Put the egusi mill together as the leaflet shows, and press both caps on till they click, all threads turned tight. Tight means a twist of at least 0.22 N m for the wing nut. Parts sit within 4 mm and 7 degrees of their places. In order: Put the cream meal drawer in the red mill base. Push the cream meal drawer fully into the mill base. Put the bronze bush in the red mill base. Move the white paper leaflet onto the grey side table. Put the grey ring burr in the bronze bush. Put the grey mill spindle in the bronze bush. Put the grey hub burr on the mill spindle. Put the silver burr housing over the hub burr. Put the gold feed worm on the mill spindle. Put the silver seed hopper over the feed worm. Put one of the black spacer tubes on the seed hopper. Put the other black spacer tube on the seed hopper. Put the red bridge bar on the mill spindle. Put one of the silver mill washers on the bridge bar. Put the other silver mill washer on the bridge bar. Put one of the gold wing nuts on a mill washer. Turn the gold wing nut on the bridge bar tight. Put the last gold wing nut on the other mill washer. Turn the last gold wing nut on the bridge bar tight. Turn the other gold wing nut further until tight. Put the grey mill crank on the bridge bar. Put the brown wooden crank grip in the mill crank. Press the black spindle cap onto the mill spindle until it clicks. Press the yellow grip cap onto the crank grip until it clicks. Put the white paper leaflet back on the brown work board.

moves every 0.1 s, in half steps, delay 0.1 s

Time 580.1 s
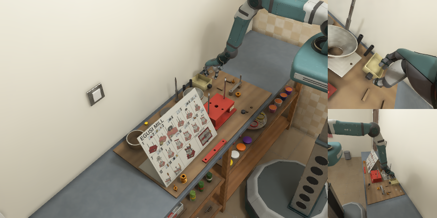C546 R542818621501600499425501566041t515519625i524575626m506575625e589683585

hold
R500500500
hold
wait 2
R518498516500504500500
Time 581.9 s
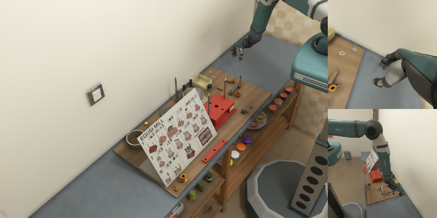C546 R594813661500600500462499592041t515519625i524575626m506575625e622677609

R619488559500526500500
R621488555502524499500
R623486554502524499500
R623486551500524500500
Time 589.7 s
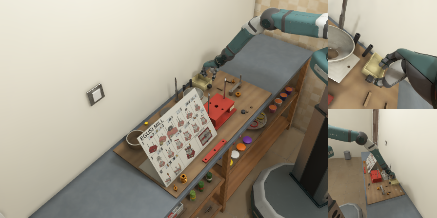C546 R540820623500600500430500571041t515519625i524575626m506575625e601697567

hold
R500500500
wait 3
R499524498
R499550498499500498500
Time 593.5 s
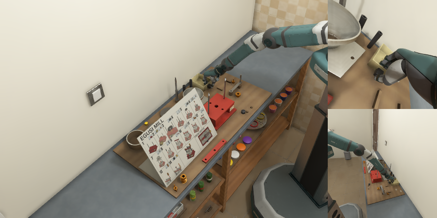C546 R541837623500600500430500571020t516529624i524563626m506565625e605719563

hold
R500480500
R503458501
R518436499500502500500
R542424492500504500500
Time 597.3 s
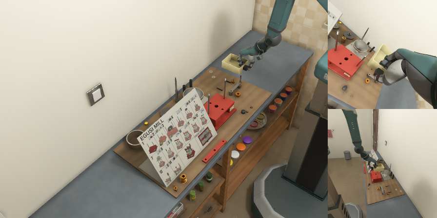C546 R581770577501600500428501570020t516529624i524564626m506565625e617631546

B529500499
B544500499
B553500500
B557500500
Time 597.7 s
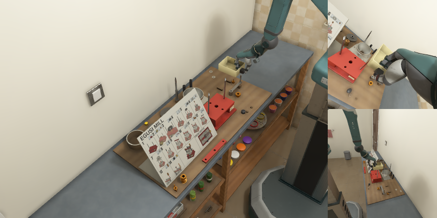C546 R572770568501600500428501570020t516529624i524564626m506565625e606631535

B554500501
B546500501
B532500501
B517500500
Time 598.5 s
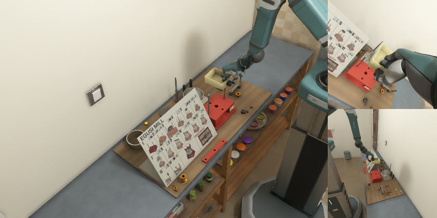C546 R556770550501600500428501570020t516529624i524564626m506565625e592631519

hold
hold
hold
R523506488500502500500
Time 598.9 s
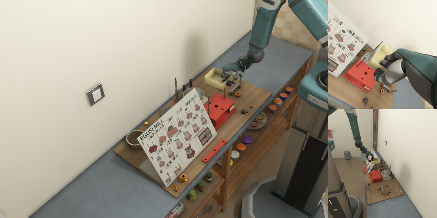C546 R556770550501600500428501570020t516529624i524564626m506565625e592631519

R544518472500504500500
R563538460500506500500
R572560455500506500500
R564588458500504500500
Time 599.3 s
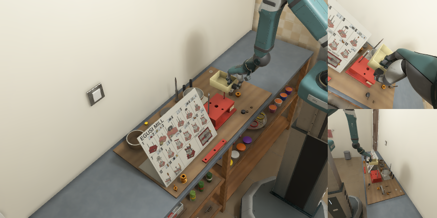C546 R565775544500600500430501572020t516529624i524564626m506565625e591636524

R549610463500504500500
R535622469
R528624473
R526620476
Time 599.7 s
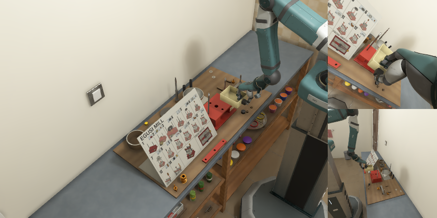C546 R575799536501600499432501573020t516529624i524564626m506565625e582664534

R524614478
R520602480
R516590482
R511572489
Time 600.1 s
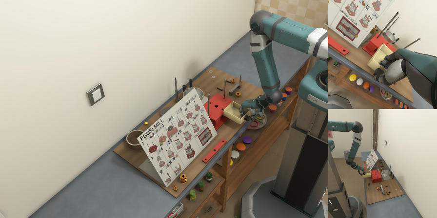C546 R580822532501600499432501573020t516529624i524564626m506565625e581689536

R506550495
R502526498
hold
R500500500
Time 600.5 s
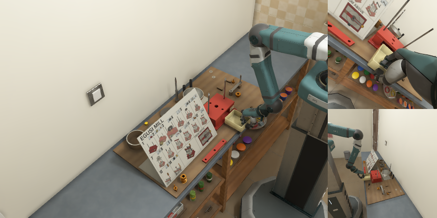C546 R581832531501600500432501573020t516529624i524564626m506565625e581696536

hold
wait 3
R493500509
R487502517502498500500
R484506520
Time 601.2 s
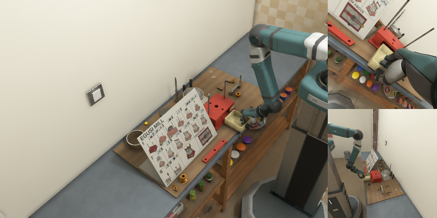C546 R580832532501600500432501573020t516529624i524564626m506565625e581696536

R486506517
R491504509
hold
hold
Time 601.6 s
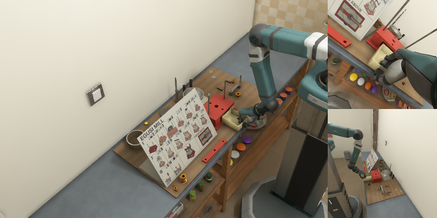C546 R578833535501600500431500573020t516529624i524564626m506565625e581696536

hold
R498500502
R494500505
R493500507
R493500507500498498500
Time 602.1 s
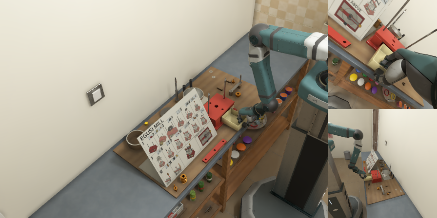C546 R577833535501600500431500573020t516529624i524564626m506565625e581696536

R493500507
R493500509
R500500500
hold
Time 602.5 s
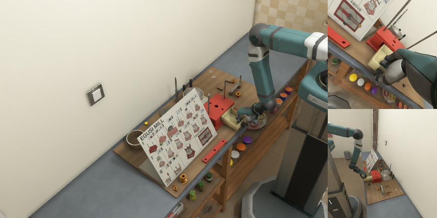C546 R576833536502600500431501572020t517529625i524563625m506563625e581695536

hold
R500498500
hold
hold
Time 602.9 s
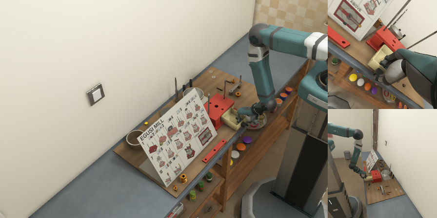C546 R576833536502600500431501572020t517529625i524563625m506563625e581695536

R511498491
R520498482500502500500
R522498480
R520498480
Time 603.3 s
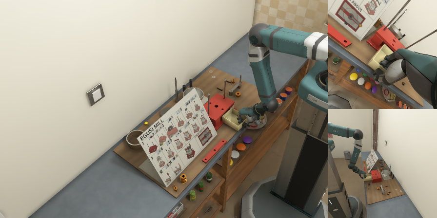C546 R579833534502600500431501573020t517529625i524563625m506563625e581696536

R513498487
hold
hold
hold
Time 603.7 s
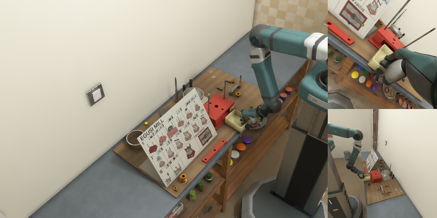C546 R581833531502600500431501573020t517529625i524563625m506563625e581697536

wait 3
R498474502
R494448505
R485430511
R474426518500498500500
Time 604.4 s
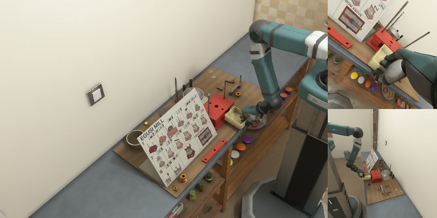C546 R580824533502600500431501573020t517529625i524563625m506563625e581688536

R462428526
R458436528498496500500
R462448526
R472462519
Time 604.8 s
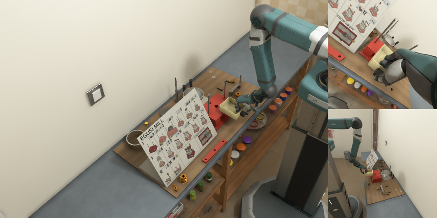C546 R571809538502600499430502571020t517529625i524563625m506563625e580671534

R485480509
R494492503
hold
R500500500
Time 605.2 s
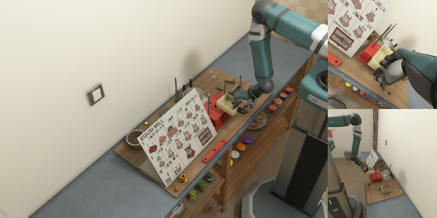C546 R570807539502600499430502571020t517529625i524563625m506563625e580667533

B499500500
B493500500
B484500500
B481500500
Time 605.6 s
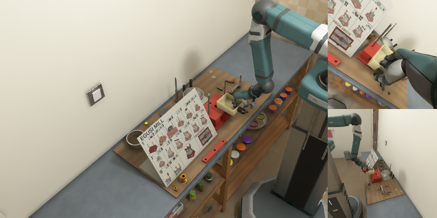C546 R571807541502600499430502571020t517529625i524563625m506563625e582667536

hold
hold
hold
hold
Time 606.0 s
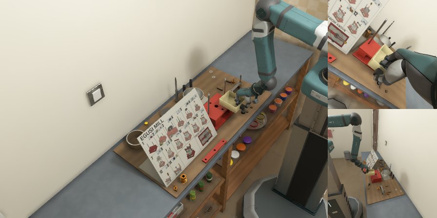C546 R573807543502600499430502571020t517529625i524563625m506563625e584668538

hold
R504500504500500500500
hold
hold
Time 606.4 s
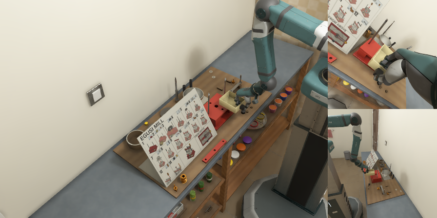C546 R574808543502600499430502571020t517529625i524563625m506563625e584668538

hold
hold
hold
R511514483500498500500
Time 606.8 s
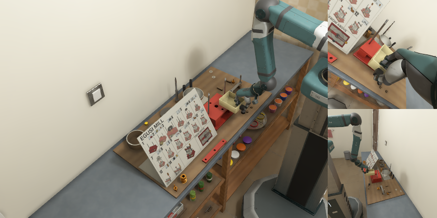C546 R574808543502600499430502571020t517529625i524563625m506563625e584668538

R521530466
R528550457500496500500
R528564457
R523574464500496500500
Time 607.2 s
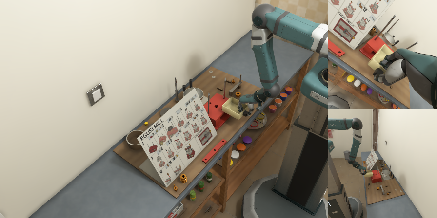C546 R580819535502600499428502569020t517529625i524563625m506563625e582680538

R514576475
R507564485
R503546494
R502524498
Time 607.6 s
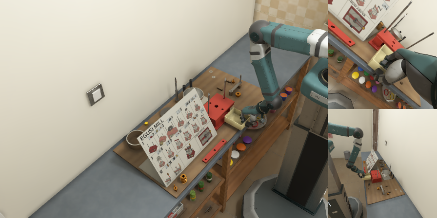C546 R581831532502600499427502569020t517529625i524563625m506563625e581695537

hold
hold
hold
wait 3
R490502505500500502500
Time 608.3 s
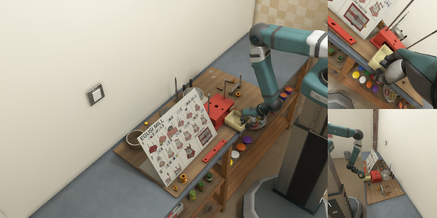C546 R581832532502600499427502569020t517529625i524563625m506563625e581696537

R483504510
R481504512498502502500
R483504512
R489504507
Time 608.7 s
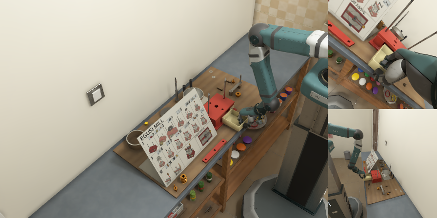C546 R577833534501600498428502569020t517529625i524563625m506563625e581696536

hold
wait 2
R498498502
R496500504
R495500507
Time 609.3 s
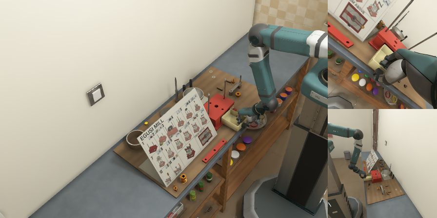C546 R576833535501600498428502569020t517529625i524563625m506563625e581696536

R493500507
R493500507
R493498507
R493498509
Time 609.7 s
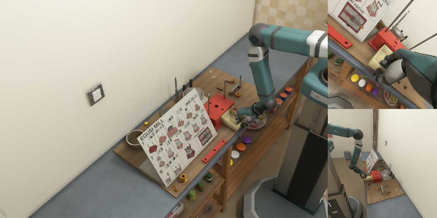C546 R575833535501600498428502569020t518528625i524563625m506563625e581695536

hold
R500500500
hold
hold
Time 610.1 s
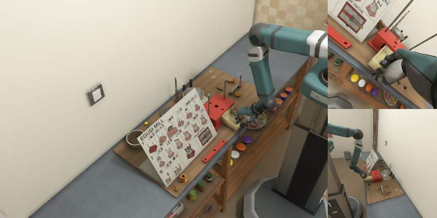C546 R575833536501600498428502569019t519528625i524563625m506562625e581695536

hold
R500498500
hold
R506498495
R515498487
R522498478
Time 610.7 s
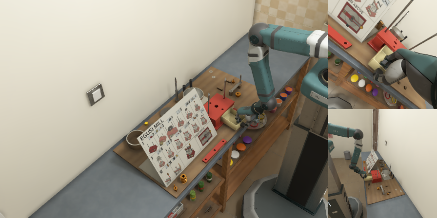C546 R577833535501600498428502569019t519528625i524563625m506562625e581695536

R524498478
R518498482
hold
hold
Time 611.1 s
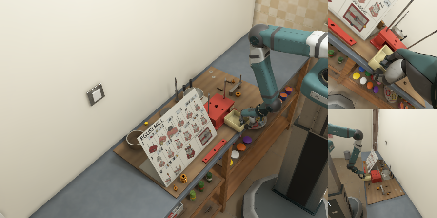C546 R580833531501600498428502569020t519528625i524563625m506562625e581697536

hold
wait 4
R500496500
R500494498
hold
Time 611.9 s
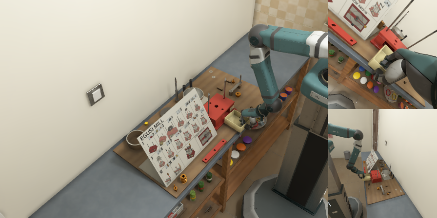C546 R580832531501600498428502569020t519528625i524563625m506562625e581696536

hold
hold
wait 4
R496476498498500500500
R494452497
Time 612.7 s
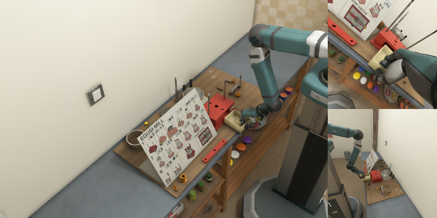C546 R580830531501600498428502569020t519528625i524563625m506562625e580694536

R490432497500496500500
R490426495500496498500
R491436495
R494454497500498500500
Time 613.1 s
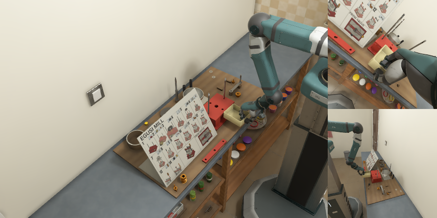C546 R578816530501600497426503568019t519528625i524563625m506562625e579679534

R496476498500498500500
hold
hold
hold
B496500500
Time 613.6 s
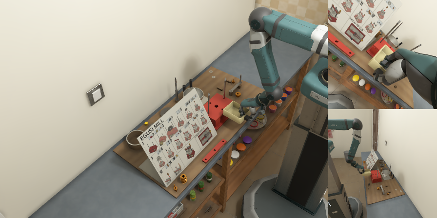C546 R577813530502600497426503567019t519528625i524563625m506562625e579676534

B487500500
B479500500
B480500500
hold
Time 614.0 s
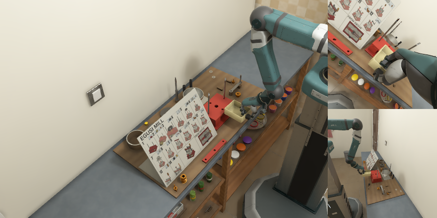C546 R582813534502600497426503567019t519528625i524563625m506562625e583676539

hold
R495500492
hold
hold
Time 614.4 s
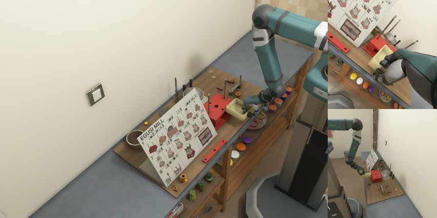C546 R582813534502600497426503567019t519528625i524563625m506562625e583676539

hold
hold
R495522494500498500500
R495546492500496500500
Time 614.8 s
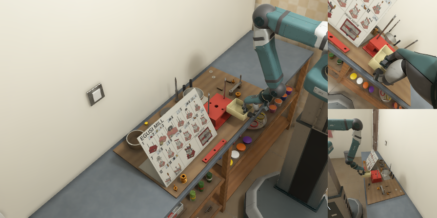C546 R582814535502600497426503567019t519528625i524563625m506562625e583678539

R495566490502494500500
R493572489502494500500
R493564489
R495546492500498500500
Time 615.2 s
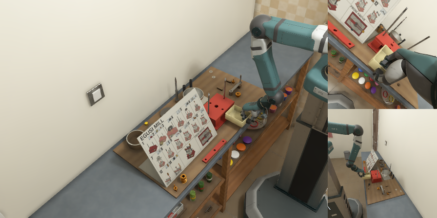C546 R581828533502600498423503564019t519528625i524563625m506562625e581692537

R498524496
hold
hold
hold
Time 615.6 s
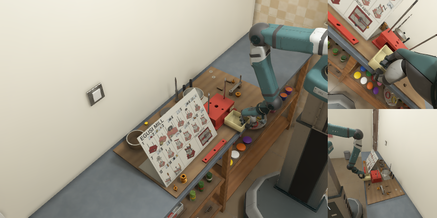C546 R581832532502600497423503564019t519528625i524563625m506562625e581695536

hold
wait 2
R493500507
R487502511500500502500
R483504514
